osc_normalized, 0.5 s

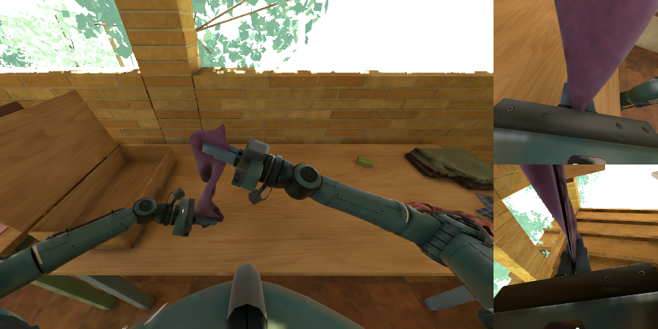R 410 80 393, 26 93 25, -96 27 -1, 4. L 424 114 85, 13 -89 -43, -99 -14 0, 6. Base. Head 0 40. Camera 114 0 591, 77 0 -64, 0 -100 0

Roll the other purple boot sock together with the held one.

[0.000, 0.000, 0.000, 0.000, 0.000, 0.000, 0.99, 0.030, 0.184, 0.039, 0.012, 0.010, -0.426, 0.87, 0.000, 0.000, 0.000, 0.000, 0.000]
